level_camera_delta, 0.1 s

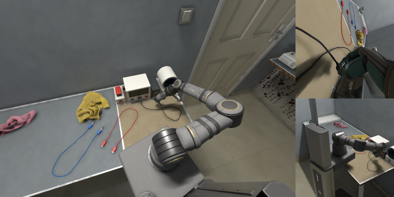R 80 712 496, -10 95 31, -96 0 -30, 12, tips 11 27 104, 18 51 106, 4 51 105. Base. Head -30 54. Camera 771, 0 81 58, 100 0 0

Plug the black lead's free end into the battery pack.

R500500500500500500489t504515495i499485494m500497498 B500500500 E501500
